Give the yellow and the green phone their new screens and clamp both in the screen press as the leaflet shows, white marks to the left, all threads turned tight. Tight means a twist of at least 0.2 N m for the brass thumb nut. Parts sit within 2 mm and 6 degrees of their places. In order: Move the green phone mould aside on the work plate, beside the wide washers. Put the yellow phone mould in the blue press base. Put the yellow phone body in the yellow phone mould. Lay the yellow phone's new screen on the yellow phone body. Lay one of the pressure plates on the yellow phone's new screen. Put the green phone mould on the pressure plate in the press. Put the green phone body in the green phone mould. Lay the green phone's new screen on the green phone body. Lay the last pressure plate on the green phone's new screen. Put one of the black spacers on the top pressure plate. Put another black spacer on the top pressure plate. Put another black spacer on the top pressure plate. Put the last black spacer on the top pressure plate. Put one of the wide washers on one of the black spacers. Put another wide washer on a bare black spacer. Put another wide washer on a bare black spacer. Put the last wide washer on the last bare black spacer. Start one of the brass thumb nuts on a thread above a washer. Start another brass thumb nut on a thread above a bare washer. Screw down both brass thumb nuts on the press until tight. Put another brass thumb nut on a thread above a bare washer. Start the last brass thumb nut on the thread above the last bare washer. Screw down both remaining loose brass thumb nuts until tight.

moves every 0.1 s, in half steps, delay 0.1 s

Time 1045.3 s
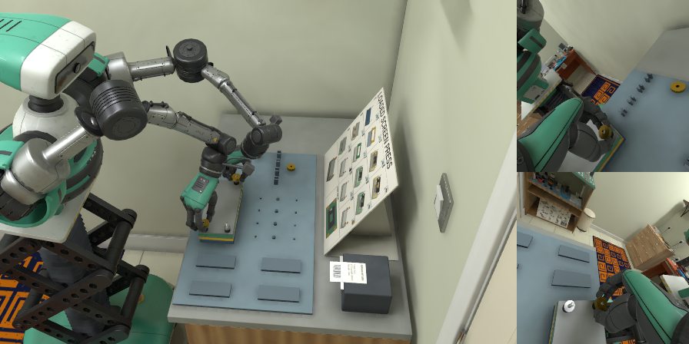C541 R460752488499600501442500419019t514530624i524563625m506564626r490543556l478542551e424648469 L479752533498600500590501457018t515471624i524438625m506437625r490458556l478458551e446682579

R496502498500416500500t500499500i500502500m500502500e525518449 L496500500500416500500t500501500i500498500m500498500
R496504500500398502500t500499500i500503500m500503500e530526429 L496502500500398500500t500502500i500498500m500498500
R494504502500394502500t499498500i500503500m500503500e530532417 L496502500500394500500t500502500i500498500m500498500
R494504502502392500500t499497499i500504500m500503500e528540407 L494500500500394500500t500503500i500497500m500497500
R494502500502392500500e523550395 L494500500500394498500t500501500
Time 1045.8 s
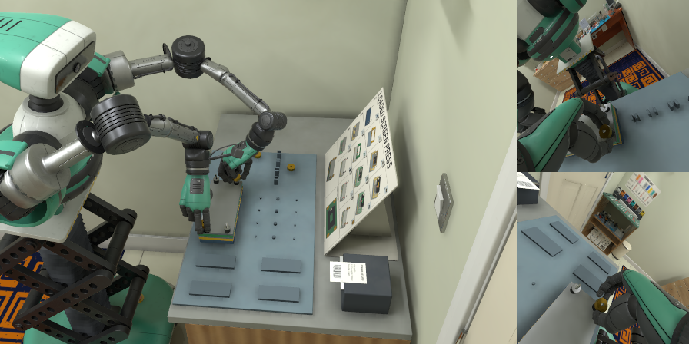C541 R460752488498600500507501400026t514526625i524566625m506568626r490543556l478542551e428650455 L479752532499600501597501525024t515474624i524435626m506434626r490458556l478458551e443684590

R494504500502392500500e517564386 L496500500498394498500i500496500m500497500r500501502l500501502
R496502500502394498500t501500500r500498504l501498503e501550394 L496502502498392498500r500501504l500501503
R496502500502394498500r500499504l500499503 L496502502500392500500i499498500l501502506
R494500500500394498500r500498507l500499504e468494419 L496500502500394498500t500501501r500501506l501501504e453492551
R492502500500400500500m500500499l500499502 L494500502500402498500l500500503
